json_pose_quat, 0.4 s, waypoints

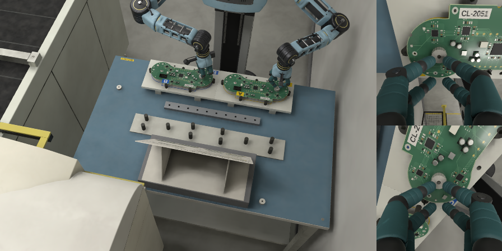R 400 -62 94, -5 7 -100, -86 -51 0, 8, tips 19 -12 131, 19 12 131, -19 12 131, -19 -12 131. L 388 278 94, -9 0 -100, 2 -100 0, 9, tips 18 12 131, 19 -13 131, -19 -12 131, -19 13 131. Base. Camera 1506 157 1526, -49 -14 -86, -23 97 -3
{"right": {"position": [0.400, -0.062, 0.094], "rotation": [0.021, -0.869, 0.493, 0.039], "gripper": 0.008, "thumb": [0.019, -0.012, 0.131], "index": [0.019, 0.012, 0.131], "middle": [-0.019, 0.012, 0.131], "ring": [-0.019, -0.012, 0.131]}, "left": {"position": [0.388, 0.278, 0.094], "rotation": [0.001, 0.999, 0.010, -0.043], "gripper": 0.009, "thumb": [0.018, 0.012, 0.131], "index": [0.019, -0.013, 0.131], "middle": [-0.019, -0.012, 0.131], "ring": [-0.019, 0.013, 0.131]}, "base": [0.000, 0.000, 0.000]}

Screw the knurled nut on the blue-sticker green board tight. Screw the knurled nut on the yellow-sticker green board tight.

{"right": {"position": [0.402, -0.061, 0.083], "rotation": [0.023, -0.821, 0.569, 0.037], "gripper": 0.009, "ring": [-0.019, -0.013, 0.131]}, "left": {"position": [0.388, 0.281, 0.084], "rotation": [-0.002, 0.996, -0.079, -0.044], "middle": [-0.019, -0.013, 0.131]}}
